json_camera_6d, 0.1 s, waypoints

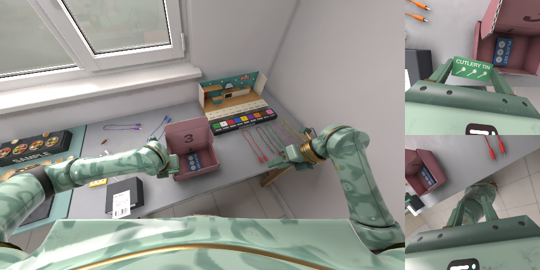R 278 115 512, -38 48 79, 92 20 32, 40. L -141 135 553, -3 36 93, 99 -14 9, 84. Base. Head 0 54. Camera 653, 0 -58 -81
{"right": {"position": [0.278, 0.115, 0.512], "rotation": [0.007, -0.854, 0.521, 0.924, 0.204, 0.322], "gripper": 0.040}, "left": {"position": [-0.141, 0.135, 0.553], "rotation": [-0.160, -0.924, 0.347, 0.987, -0.138, 0.086], "gripper": 0.084}, "base": [0.000, 0.000, 0.000], "head": [0.001, 0.950]}

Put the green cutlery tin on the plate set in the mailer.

{"right": {"position": [0.278, 0.115, 0.512], "rotation": [0.011, -0.858, 0.514, 0.928, 0.200, 0.314], "gripper": 0.040}, "left": {"position": [-0.067, 0.121, 0.571], "rotation": [-0.244, -0.909, 0.338, 0.969, -0.211, 0.131], "gripper": 0.079}, "base": [0.000, 0.000, 0.000], "head": [0.003, 0.949]}
